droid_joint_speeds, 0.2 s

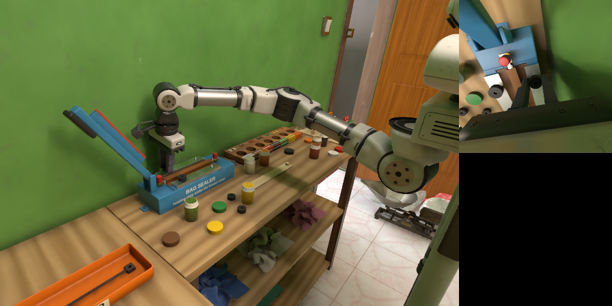R joints 6 103 -90 70 95 -92 153, 805 304 86, 13 -2 -99, 99 3 13, 25. Torso joints 511. Base. Camera 149 743 495, 61 -67 -42, -73 -68 4

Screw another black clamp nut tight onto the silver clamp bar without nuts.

[-0.03, 0.00, 0.00, -0.03, -0.01, -0.04, 0.20, 0.81, 0.000, 0.000, 0.000, 0.00]
